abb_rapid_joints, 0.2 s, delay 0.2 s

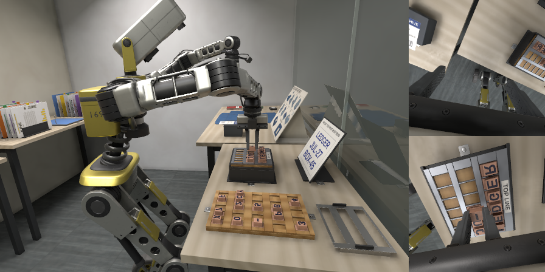R joints 101 11 -109 80 -76 76 -11, 475 -14 874, 0 -1 -100, 97 -23 0, 21. L joints 125 51 -106 91 112 -102 40, 447 276 1067, 0 0 -100, 0 -100 0, 110. Torso joints 344. Base. Camera 275 -892 1183, 2 96 -28, 100 -3 -5
T_ROB_R: MoveAbsJ [101.4,10.8,-109.3,79.9,-75.5,75.9,-11.4], vmax, fine, tool0;
T_ROB_R: g_MoveTo 20.7;
T_ROB_L: MoveAbsJ [125.4,50.8,-105.8,91.3,112.2,-101.6,39.7], vmax, fine, tool0;
T_ROB_L: g_MoveTo 110.0;
Set_torso [343.7];
Set_base [0.0,0.0,0.0];

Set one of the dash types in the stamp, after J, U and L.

T_ROB_R: MoveAbsJ [100.4,7.8,-109.0,77.7,-75.8,75.5,-10.3], vmax, fine, tool0;
T_ROB_R: g_MoveTo 0.0;
Set_base [-0.1,0.0,0.0];
